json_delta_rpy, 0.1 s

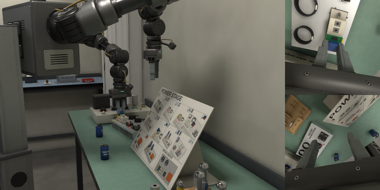R 440 -267 313, 0 0 -100, -82 -58 0, 60. L 468 30 97, -1 -6 -100, -99 17 0, 19. Base. Camera -441 -1248 490, 63 76 -19, 77 -64 -1

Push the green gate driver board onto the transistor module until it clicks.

{"left": {"position": {"x": 0.0, "y": 0.0, "z": -3.5}, "grip": 0.00}}
